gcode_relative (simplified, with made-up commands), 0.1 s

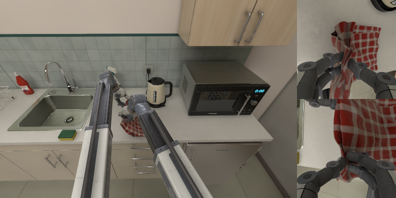R 574 249 153, 28 44 -85, 23 -89 -39, 0, tips 0 -7 144, 12 8 145, -12 9 145. L 692 272 153, 11 -37 -92, 15 -91 38, 0, tips 0 8 143, 12 -9 145, -12 -9 145. Camera 46 15 763, 76 13 -63, 16 -99 0

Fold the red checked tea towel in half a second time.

T1 G91 G1 X-2.3 Y13.1 Z-12.4 A0.4 B0.0 C0.0 S0.0
T2 G91 G1 X-2.1 Y12.4 Z-12.1 A-0.6 B0.0 C0.0 S0.0
